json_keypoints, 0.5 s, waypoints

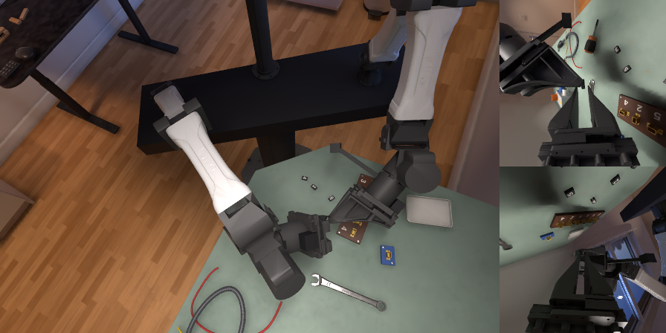R 479 70 113, -21 87 -45, -88 3 47, 9. L 475 95 111, 57 -69 -45, -46 19 -87, 18. Camera 610 -7 738, -41 -10 -90, 10 98 -16
{"right": {"points": [504.6, -33.7, 166.9, 491.6, 69.9, 106.1, 466.2, 70.8, 119.8]}, "left": {"points": [406.7, 177.1, 165.2, 466.2, 98.5, 94.4, 483.6, 91.1, 127.3]}}

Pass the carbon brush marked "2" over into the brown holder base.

{"right": {"points": [505.0, -33.8, 167.1, 490.4, 69.9, 107.2, 468.1, 70.6, 119.2]}, "left": {"points": [406.5, 177.2, 164.6, 469.3, 96.9, 100.3, 479.6, 92.5, 119.8]}}
